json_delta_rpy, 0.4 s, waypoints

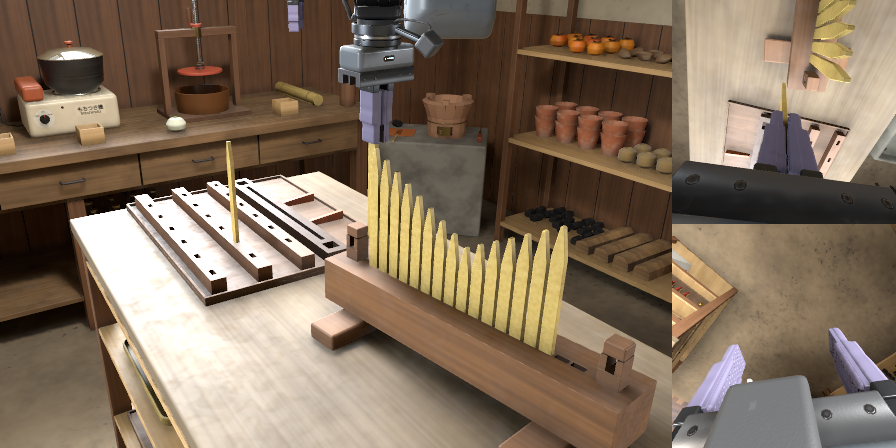R 397 -431 1193, 0 0 -100, 0 -100 0, 94. L 135 605 1145, 1 0 -100, 76 65 0, 6. Base. Camera 114 1488 1376, 8 -92 -39, -100 -9 -1

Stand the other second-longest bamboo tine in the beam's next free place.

{"right": {"position": {"x": -0.1, "y": 0.1, "z": -0.1}}, "left": {"position": {"x": -104.3, "y": 106.8, "z": 7.5}, "rotation": {"roll": 0.2, "pitch": 0.2, "yaw": 1.6}, "grip": 0.00}}
